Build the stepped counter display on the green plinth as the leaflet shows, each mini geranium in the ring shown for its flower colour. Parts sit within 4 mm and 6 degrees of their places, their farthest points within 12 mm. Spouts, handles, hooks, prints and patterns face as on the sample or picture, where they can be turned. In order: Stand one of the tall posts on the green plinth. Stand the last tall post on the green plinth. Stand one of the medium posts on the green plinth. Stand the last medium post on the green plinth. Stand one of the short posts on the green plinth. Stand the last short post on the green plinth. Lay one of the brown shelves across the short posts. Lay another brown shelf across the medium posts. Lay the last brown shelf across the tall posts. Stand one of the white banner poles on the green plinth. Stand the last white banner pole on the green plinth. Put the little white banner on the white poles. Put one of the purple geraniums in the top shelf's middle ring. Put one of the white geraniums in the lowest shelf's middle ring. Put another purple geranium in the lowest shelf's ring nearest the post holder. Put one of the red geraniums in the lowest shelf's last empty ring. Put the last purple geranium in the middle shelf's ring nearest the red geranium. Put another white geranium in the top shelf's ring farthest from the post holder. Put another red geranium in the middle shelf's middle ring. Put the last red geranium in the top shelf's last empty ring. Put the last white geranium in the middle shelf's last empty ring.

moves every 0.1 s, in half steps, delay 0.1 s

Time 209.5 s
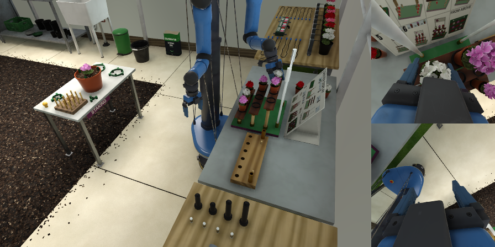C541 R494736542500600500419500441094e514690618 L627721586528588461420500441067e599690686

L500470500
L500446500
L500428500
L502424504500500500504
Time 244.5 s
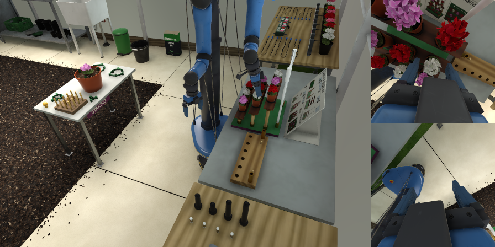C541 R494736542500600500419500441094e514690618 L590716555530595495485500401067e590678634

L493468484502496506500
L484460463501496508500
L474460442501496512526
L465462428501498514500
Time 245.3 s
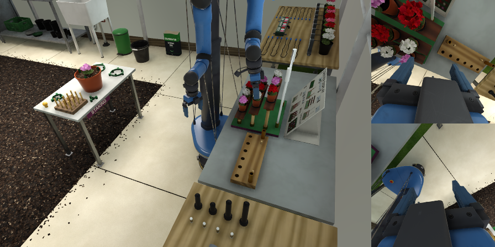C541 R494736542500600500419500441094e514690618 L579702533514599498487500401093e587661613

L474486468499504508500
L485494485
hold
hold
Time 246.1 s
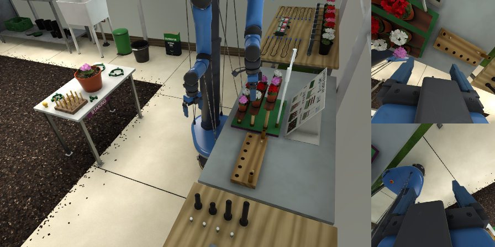C541 R494736542500600500419500441094e514690618 L574699527510599498485499401093e585652606

hold
hold
hold
hold
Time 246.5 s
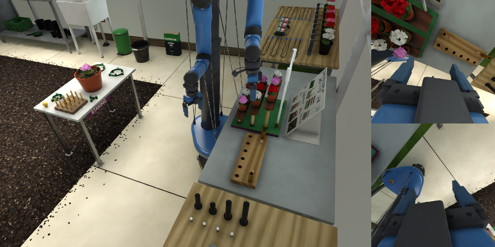C541 R494736542500600500419500441094e514690618 L574699527510599498485499401093e585652606

done
